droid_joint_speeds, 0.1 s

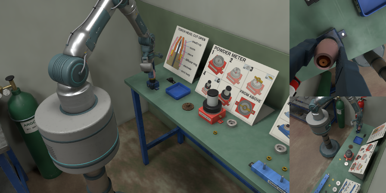R joints -16 56 95 -1 29 -111, 587 158 96, 1 -1 -100, -79 -62 0, 44. Torso joints 411. Camera -317 -992 1006, 48 65 -59, 76 -64 -11

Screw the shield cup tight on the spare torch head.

[-0.09, 0.00, 0.00, -0.07, -0.01, 2.36, 0.62, 0.000]
